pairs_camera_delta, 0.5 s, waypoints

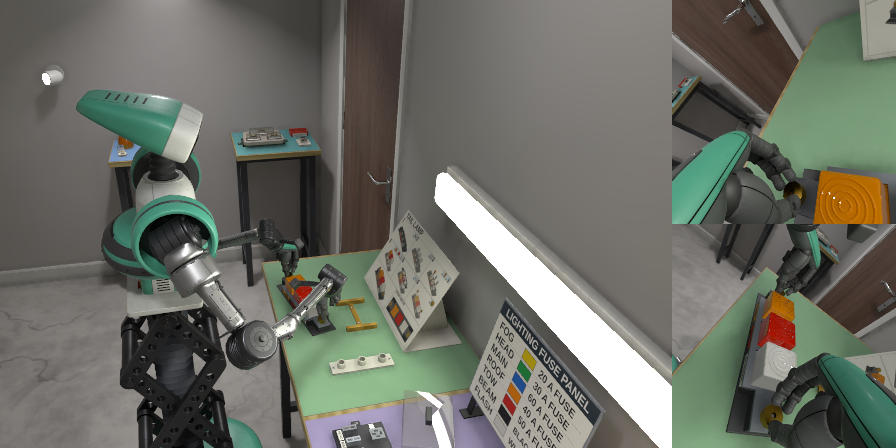R -39 269 1774, -1 89 47, -11 -46 88, 13, tips 14 32 125, 24 61 125, 6 59 124, -10 40 66, -21 39 59. L -157 156 1984, -2 89 46, -42 42 -81, 12, tips 16 -33 124, 23 -61 125, 6 -59 124, -10 -40 66, -22 -39 59. Base. Camera 1124, 2 -89 -46

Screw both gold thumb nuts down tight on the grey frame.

R: position x=-1 y=+5 z=+1 rotation rx=-1.1 ry=+55.7 rz=+29.0 grip=+1 thumb thumb_x=+1 thumb_y=+0 thumb_z=+0 middle middle_x=+0 middle_y=+2 middle_z=+1 ring ring_x=+0 ring_y=+0 ring_z=+0 little little_x=-1 little_y=+0 little_z=-1 | L: position x=-1 y=+5 z=+2 rotation rx=-1.1 ry=+56.1 rz=+29.7 grip=+3 thumb thumb_x=-3 thumb_y=+1 thumb_z=+0 index index_x=+0 index_y=+0 index_z=+0 middle middle_x=+1 middle_y=-4 middle_z=+3 ring ring_x=+0 ring_y=+0 ring_z=+0 little little_x=+0 little_y=+0 little_z=+0 | base forward=+0 left=+0 turn_left=+0.0
